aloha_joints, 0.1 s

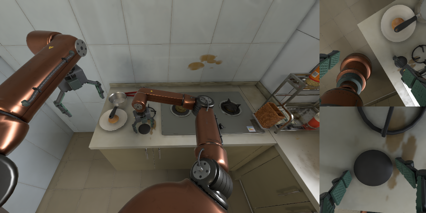R joints 54 71 -41 98 -98 95 -122, 545 -331 13, 0 0 -100, -39 -92 0, 104. L joints 137 16 -99 45 136 -98 55, 636 -110 353, 0 0 -100, 0 -100 0, 138. Torso joints 302. Camera 131 -57 780, 46 -48 -75, -72 -69 0
[2.391, 0.273, -1.719, 0.785, 2.381, -1.703, 0.963, 1.00, 0.940, 1.240, -0.717, 1.716, -1.715, 1.650, -2.125, 0.76, 0.302]

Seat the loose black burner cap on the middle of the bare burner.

[2.391, 0.273, -1.719, 0.784, 2.381, -1.704, 0.963, 1.00, 0.941, 1.243, -0.716, 1.716, -1.711, 1.651, -2.126, 0.75, 0.302]
